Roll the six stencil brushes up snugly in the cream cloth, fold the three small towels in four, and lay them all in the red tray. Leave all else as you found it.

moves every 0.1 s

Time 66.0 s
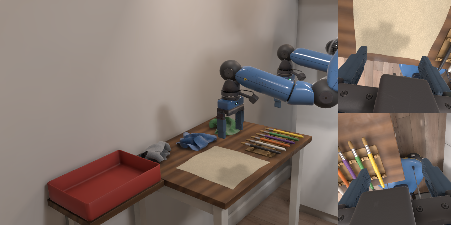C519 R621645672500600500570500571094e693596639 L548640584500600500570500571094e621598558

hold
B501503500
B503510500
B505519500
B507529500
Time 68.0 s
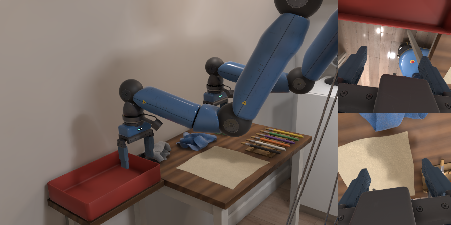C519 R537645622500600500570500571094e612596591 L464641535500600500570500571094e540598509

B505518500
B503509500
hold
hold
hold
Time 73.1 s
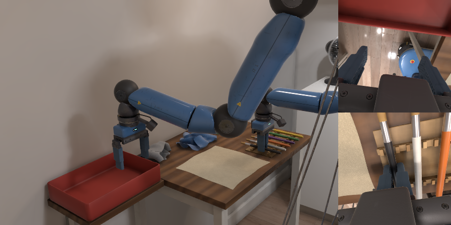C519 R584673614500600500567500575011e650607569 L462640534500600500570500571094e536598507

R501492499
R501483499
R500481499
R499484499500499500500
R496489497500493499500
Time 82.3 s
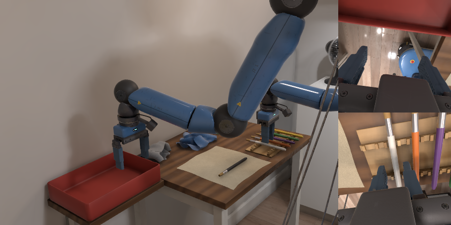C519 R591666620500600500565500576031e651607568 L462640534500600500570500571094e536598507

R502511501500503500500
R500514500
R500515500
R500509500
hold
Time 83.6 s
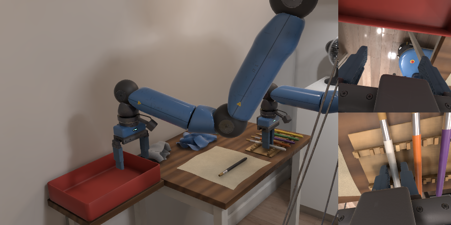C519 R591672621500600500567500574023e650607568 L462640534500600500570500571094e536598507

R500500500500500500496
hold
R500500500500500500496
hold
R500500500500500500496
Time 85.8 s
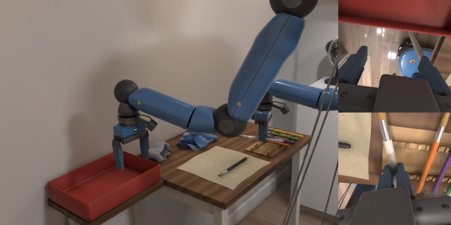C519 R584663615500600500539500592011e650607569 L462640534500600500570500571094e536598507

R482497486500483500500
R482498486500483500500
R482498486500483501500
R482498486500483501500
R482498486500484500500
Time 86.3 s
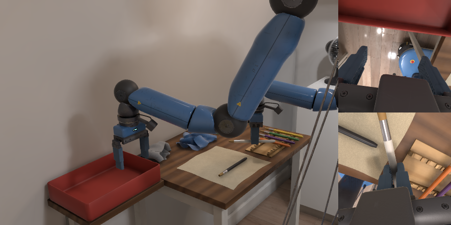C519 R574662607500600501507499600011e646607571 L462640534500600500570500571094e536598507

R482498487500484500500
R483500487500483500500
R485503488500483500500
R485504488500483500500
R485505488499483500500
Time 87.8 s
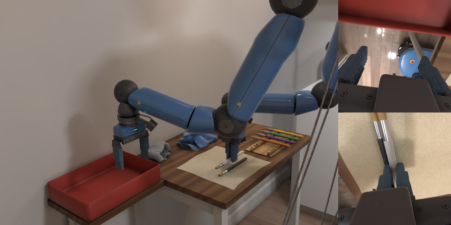C519 R549670589500600501427500568011e628605574 L462640534500600500570500571094e536598507

hold
hold
R501502500
R501504500
R500504500499500500500
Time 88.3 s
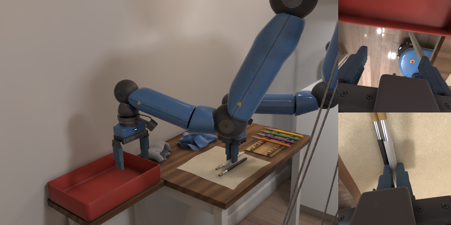C519 R550671589500600501427500568011e628605574 L462640534500600500570500571094e536598507

R500503500
R501503500
R501503500
hold
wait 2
R500500499500501500508
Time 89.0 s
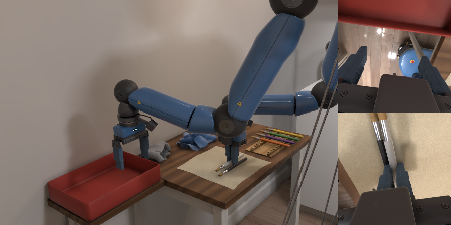C519 R550673589500600500427500568011e628605574 L462640534500600500570500571094e536598507

hold
hold
hold
hold
hold
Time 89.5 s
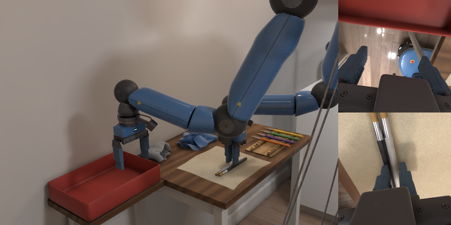C519 R550673588500600500427500569019e628605574 L462640534500600500570500571094e536598507

hold
hold
hold
hold
R500496501500500500503
R501491501
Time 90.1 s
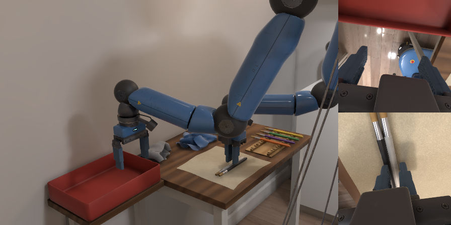C519 R550671589500600500427500569019e628605574 L462640534500600500570500571094e536598507

R501487500500499500505
R501484500
R501486501500500500500
R501493501
hold
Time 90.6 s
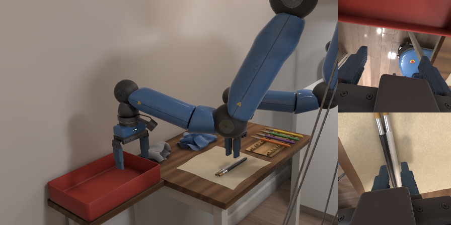C519 R550666589500600500427500568024e629605574 L462640534500600500570500571094e536598507

hold
R508498506500507500500
R515496511500514500503
R519495514500517500500
R519495514500517500500
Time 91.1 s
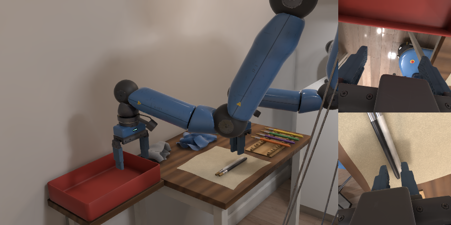C519 R556664594500600500442500582024e633606574 L462640534500600500570500571094e536598507

R519496514500517500500
R518497514500517500504
R518497514500517500500
R518497514501517500500
R519497514501517499500
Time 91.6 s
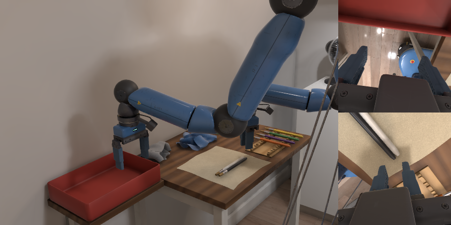C519 R565662601499600500469500595028e641607573 L462640534500600500570500571094e536598507

R519497514500516499500
R518498515500516500500
R518498515500517500503
R519499515500517500500
R519501516500516500500
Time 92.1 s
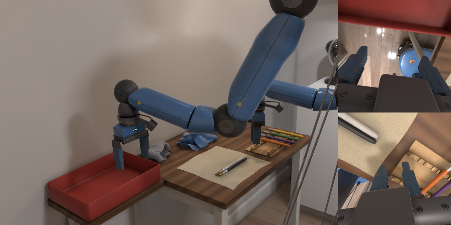C519 R576661609500600500500500600028e646607571 L462640534500600500570500571094e536598507

R520502517500517500500
R521503517500517499503
R521503517501516499503
R521503517501517500503
R520503517500517500500
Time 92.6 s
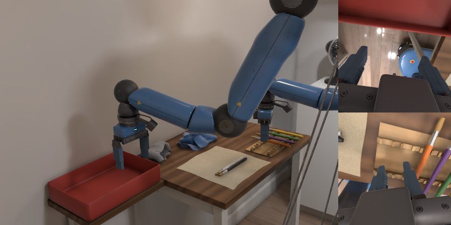C519 R588663619500600500535500594031e650607569 L462640534500600500570500571094e536598507

R519503516500517500500
R518504515500517500500
R517504514501517500500
R514504512501516499500
R512505510500515499500
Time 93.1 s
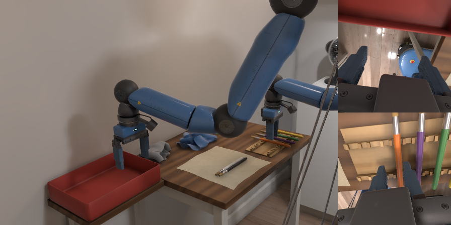C519 R597665627500600500563500578031e651607567 L462640534500600500570500571094e536598507

R507508506500510500500
R502512502
R500514500
R500514500
R500509500
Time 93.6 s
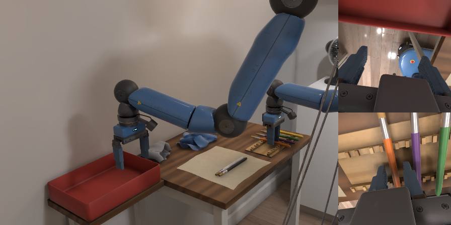C519 R598672628500600500567500574031e650607567 L462640534500600500570500571094e536598507

hold
hold
hold
R500500500500500500496
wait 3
R500499499500500500496
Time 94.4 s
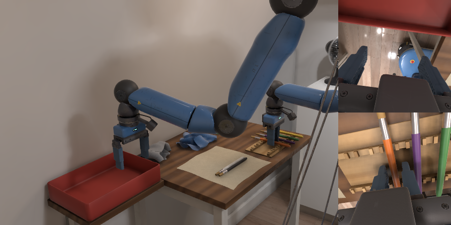C519 R598672628500600500567500574027e650607567 L462640534500600500570500571094e536598507

hold
R500500500500500500496
hold
R500500500500500500496
hold
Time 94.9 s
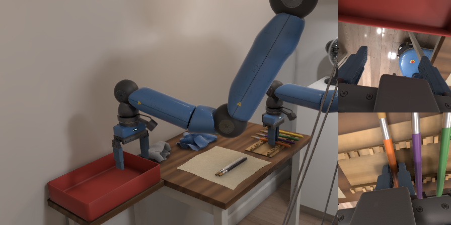C519 R598672628500600500567500574016e650607567 L462640534500600500570500571094e536598507

R500500500500500500496
hold
R500499500500500500497
hold
R500500500500500500497
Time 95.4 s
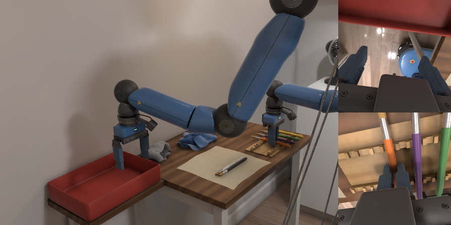C519 R598672628500600500567500574011e650607567 L462640534500600500570500571094e536598507

hold
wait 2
R501491500
R501483500
R501481500
R500483499500499500500
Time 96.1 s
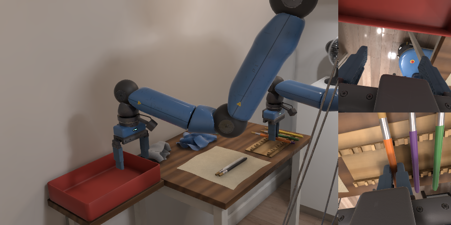C519 R598667628500600500567500574011e650607567 L462640534500600500570500571094e536598507

R495488496500493500500
R490493492500486500500
R486495489500483500500
R483496487500483500500
R481496486499483500500
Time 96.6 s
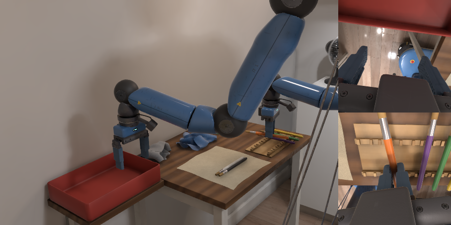C519 R593663623500600501548500588011e650607568 L462640534500600500570500571094e536598507

R481496485499483500500
R479496484500483500500
R479497483500483500500
R479497483500484500500
R478497484500484500500
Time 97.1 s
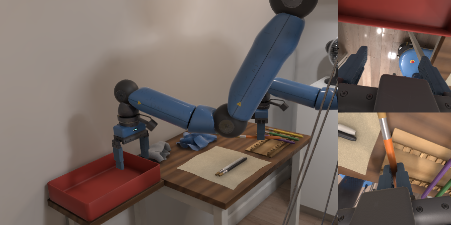C519 R582661615500600500520500598011e648607570 L462640534500600500570500571094e536598507

R479497484499483501500
R480498484499483501500
R480500485500483500500
R480503486500483500500
R481505487499483500500
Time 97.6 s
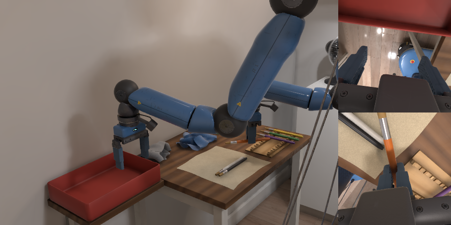C519 R571660607500600500488500599011e642607573 L462640534500600500570500571094e536598507

R480505487500483500500
R480506486500484501500
R481506486500484501500
R482507486500483500500
R480507486500483500500
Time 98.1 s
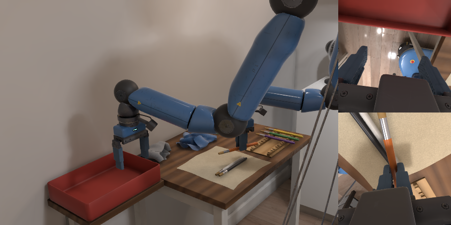C519 R559664599500600500454500589011e635606574 L462640534500600500570500571094e536598507

R480508486499483500500
R480508487499483500500
R480509487500484501500
R482508487500485501500
R489505492500490500500
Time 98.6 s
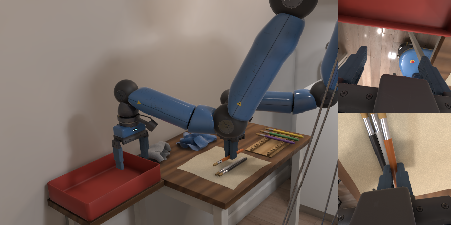C519 R548669591500600500429500570011e626604575 L462640534500600500570500571094e536598507

hold
hold
hold
hold
R500502500
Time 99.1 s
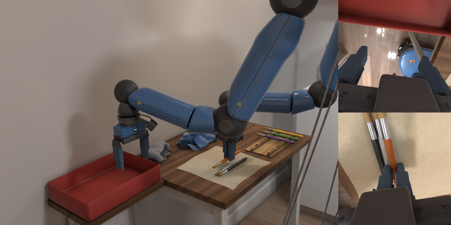C519 R547670591500600500427500568011e625604575 L462640534500600500570500571094e536598507

R500504500500501501500
R500505500
R501505500500501500500
R500503501
R500502501
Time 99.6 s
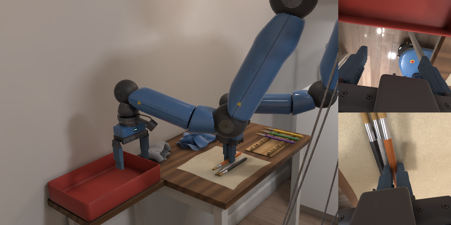C519 R547672591500600500428500569011e625604575 L462640534500600500570500571094e536598507

R500502500
hold
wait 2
R500499500500500500508
hold
hold
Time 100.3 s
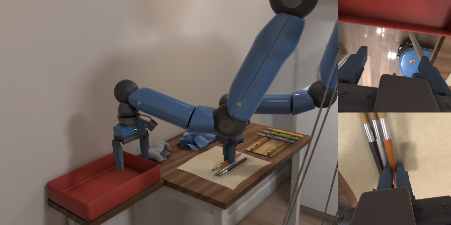C519 R547673591500600500428500569011e625604575 L462640534500600500570500571094e536598507

hold
hold
hold
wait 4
R501497500500500500503
R501491500
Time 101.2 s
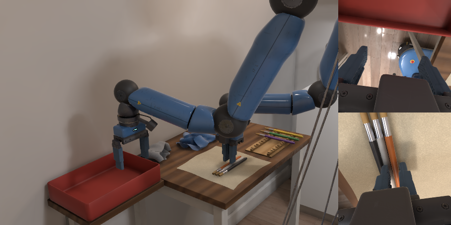C519 R547672591500600500428500569019e625604575 L462640534500600500570500571094e536598507

R501486501500500500505
R502483501
R502486500
R501493500
hold
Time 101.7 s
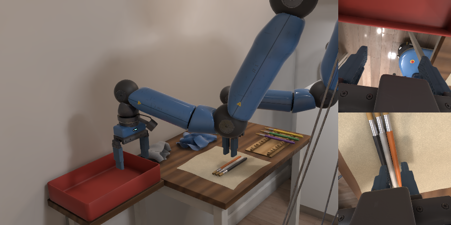C519 R548665591500600500428500569024e627604575 L462640534500600500570500571094e536598507

hold
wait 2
R510498506500508500500
R520496512500515500503
R524495515500516500500
R523495515501516500500
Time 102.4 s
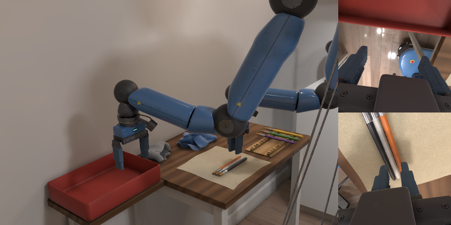C519 R553664595500600500438500579024e632606575 L462640534500600500570500571094e536598507

R523496515501517500500
R523497515500517499500
R522497515500517499500
R522497515500516500500
R523497515500516500503
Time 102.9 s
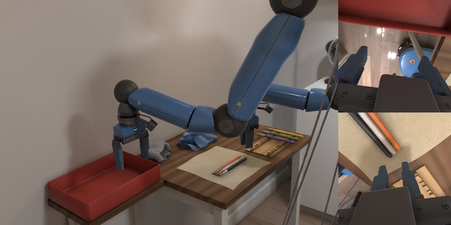C519 R566662603500600500466500594027e641607573 L462640534500600500570500571094e536598507

R523497515500517500500
R522498516500517500500
R522498516501516500500
R522500517501516499500
R523501518500517499500
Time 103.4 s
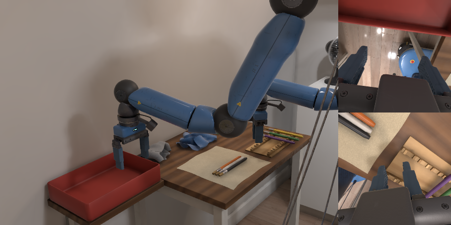C519 R578661612500600500497500600030e648607570 L462640534500600500570500571094e536598507

R523502520500517500500
R524502521500517500500
R524502520500517500500
R524503520501517500500
R523503520501516499500
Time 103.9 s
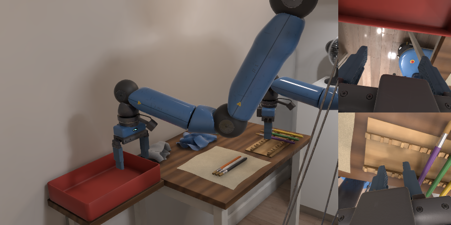C519 R593663624500600500533500595030e650607568 L462640534500600500570500571094e536598507

R522503519500516499500
R521504518500517500500
R519504517501517500500
R516504514501517500500
R513504512500515500500
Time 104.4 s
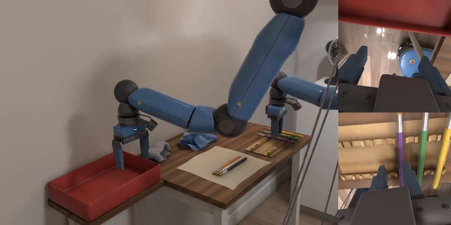C519 R604665633500600500561500579030e650607567 L462640534500600500570500571094e536598507

R508508507500509500500
R503512502
R500514500
R500514500
R500509500
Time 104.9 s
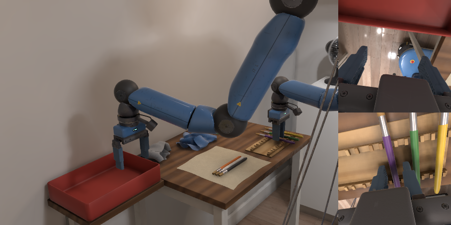C519 R606671635500600500567500574030e649607568 L462640534500600500570500571094e536598507

hold
hold
hold
R500500499500500500496
hold
hold
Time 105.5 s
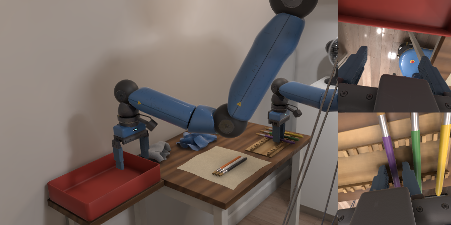C519 R606672635500600500567500574026e649607568 L462640534500600500570500571094e536598507

R500499500500500500496
R500499500500500500496
R500500500500500500496
R500500500500500500496
R500500500500500500496
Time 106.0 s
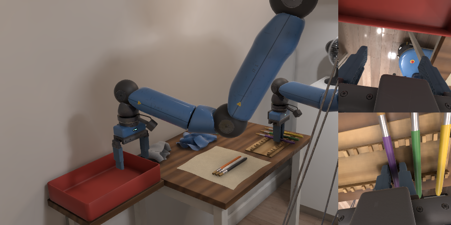C519 R606672635500600500567500574018e649607568 L462640534500600500570500571094e536598507

R500500500500500500496
R500500500500500500496
R500499500500500500496
R500499500500500500497
hold
R500500500500500500497
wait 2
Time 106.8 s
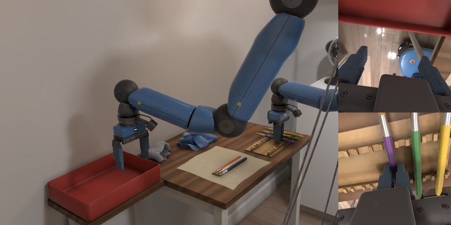C519 R606672635500600500567500574011e649607568 L462640534500600500570500571094e536598507

R501492501
R501484501
R500482500
R499485499500499500500
R494489496500493500500
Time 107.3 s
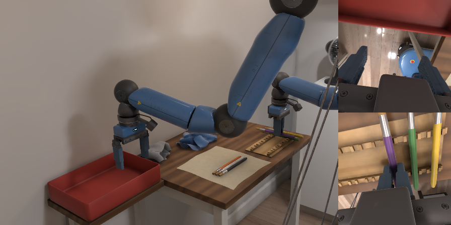C519 R606665635500600500567500575011e649607568 L462640534500600500570500571094e536598507

R488493491500487500500
R483495487500484500500
R481496485500483500500
R479496484500483500500
R477496483500483500500
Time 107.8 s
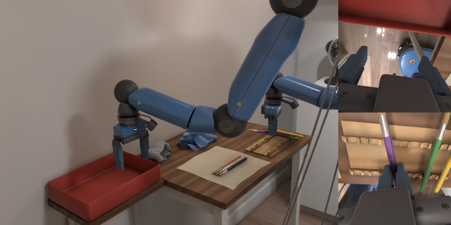C519 R598663629500600501545499589011e649607568 L462640534500600500570500571094e536598507

R476496481499483500500
R475497480499483500500
R476498480500483500500
R476497480500483500500
R476497481499483500500
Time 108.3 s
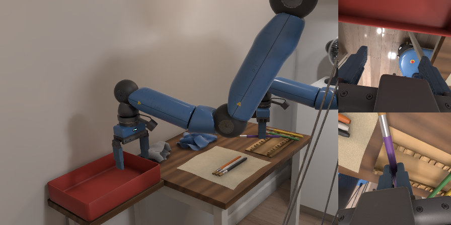C519 R584661619501600501514499599011e647607571 L462640534500600500570500571094e536598507

R477498481499483500500
R479501481499484501500
R480503482500484501500
R480504482500484500500
R480505481500483500500
